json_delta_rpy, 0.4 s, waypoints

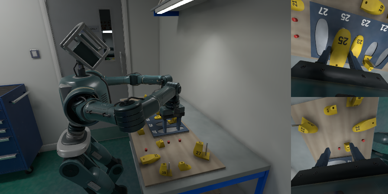R 440 -286 146, 0 0 -100, -100 -5 0, 61. L 506 -26 117, -1 0 -100, 1 100 0, 52. Base. Camera 161 -929 579, 22 91 -35, 97 -24 -4

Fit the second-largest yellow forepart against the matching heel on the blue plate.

{"right": {"position": {"x": 0.0, "y": 0.5, "z": 0.0}, "rotation": {"roll": 0.2, "pitch": -0.1, "yaw": -0.4}}, "left": {"position": {"x": 1.3, "y": -0.1, "z": -4.3}, "rotation": {"roll": -0.1, "pitch": -0.1, "yaw": -0.1}, "grip": 0.37}, "base": {"forward": -0.6, "left": -0.1, "turn_left": 0.0}}
